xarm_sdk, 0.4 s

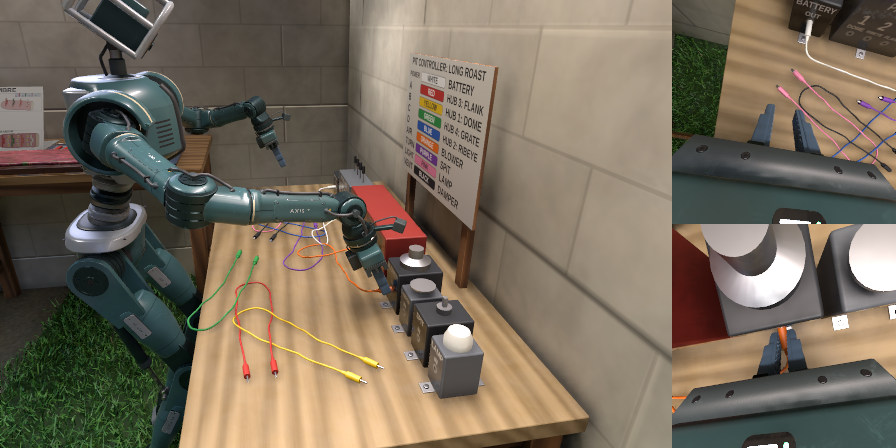R 619 -419 51, 41 1 -91, 2 -100 0, 10. L 438 313 136, 41 0 -91, 0 -100 0, 26. Base. Camera 369 -1261 579, 15 90 -40, 99 -16 1
right.set_servo_cartesian([619.0, -418.9, 51.0, 179.9, -24.2, 1.2])
right.set_gripper_position(79)
left.set_servo_cartesian([437.6, 312.7, 135.6, 179.8, -24.0, 0.2])
left.set_gripper_position(204)
base.move(0.0, 0.0, 0.0)

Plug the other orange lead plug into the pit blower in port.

right.set_servo_cartesian([621.1, -419.4, 51.3, 180.2, -24.0, 1.1])
right.set_gripper_position(203)
left.set_servo_cartesian([437.1, 312.9, 135.8, 179.8, -24.0, 0.2])
base.move(-0.2, 0.1, 0.0)
